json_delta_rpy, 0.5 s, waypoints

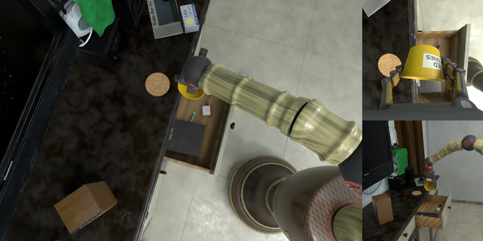R 262 -715 1026, -11 -19 -98, -72 69 -6, 94. Camera 447 -476 1890, -9 -16 -98, -87 49 0

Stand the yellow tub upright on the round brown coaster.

{"arm": {"position": {"x": 72.0, "y": -52.8, "z": 16.8}, "rotation": {"roll": 19.4, "pitch": -21.3, "yaw": -24.8}, "grip": 0.70}}
